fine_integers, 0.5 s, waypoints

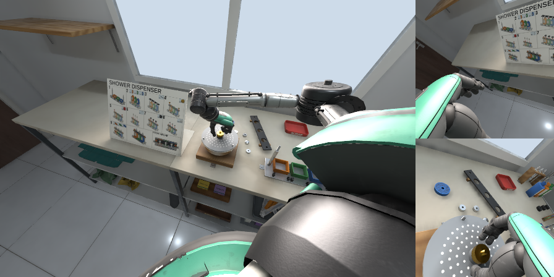R 432 -335 122, 1 -1 -100, -12 -99 0, 42, tips 15 18 124, 24 75 125, 7 75 125, -10 40 66, -21 40 59. L 380 196 391, 0 0 -100, -100 0 0, 96, tips 15 12 123, 21 -106 124, 4 -106 125, -13 -107 122, -28 -104 102. Base. Head -32 45. Camera 82 -43 555, 58 -37 -72, -53 -85 2
43205,-33541,12194,31301,-1902,240,4168,1523,1844,12403,2372,7504,12543,670,7520,12546,-979,4015,6567,-2108,3965,5913,38002,19614,39130,-22211,22211,-12,9600,1511,1200,12309,2106,-10570,12422,399,-10625,12528,-1252,-10686,12156,-2814,-10441,10219,0,0,0,-5565,7848

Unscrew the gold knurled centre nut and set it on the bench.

43229,-33525,12185,31305,-1867,198,2815,1533,2410,12406,2372,6607,12545,668,6625,12548,-981,4015,6568,-2082,3961,5916,38040,19633,39114,-22216,22211,-7,9600,1511,1200,12309,2106,-10570,12422,399,-10625,12528,-1252,-10686,12156,-2814,-10441,10220,-3,-1,0,-5570,7841
